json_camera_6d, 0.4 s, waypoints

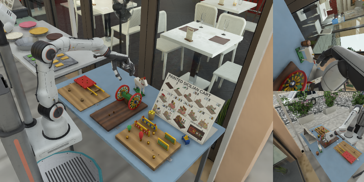R -78 -110 1625, 37 93 9, 76 -36 55, 78, tips 21 19 176, 34 118 178, 9 118 178, -14 57 94, -30 55 84. Base. Camera 1048, 3 -81 -59
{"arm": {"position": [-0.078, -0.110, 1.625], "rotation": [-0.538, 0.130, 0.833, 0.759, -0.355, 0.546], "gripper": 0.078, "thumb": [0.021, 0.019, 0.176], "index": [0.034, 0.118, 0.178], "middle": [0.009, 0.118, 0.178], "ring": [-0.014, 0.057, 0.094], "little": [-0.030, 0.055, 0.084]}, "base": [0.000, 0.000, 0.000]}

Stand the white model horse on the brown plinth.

{"arm": {"position": [-0.053, -0.114, 1.643], "rotation": [-0.540, 0.021, 0.841, 0.786, -0.345, 0.513], "gripper": 0.065, "thumb": [0.021, 0.027, 0.177], "index": [0.034, 0.108, 0.178], "middle": [0.009, 0.108, 0.178], "ring": [-0.014, 0.057, 0.093], "little": [-0.030, 0.055, 0.083]}, "base": [0.000, 0.000, 0.000]}
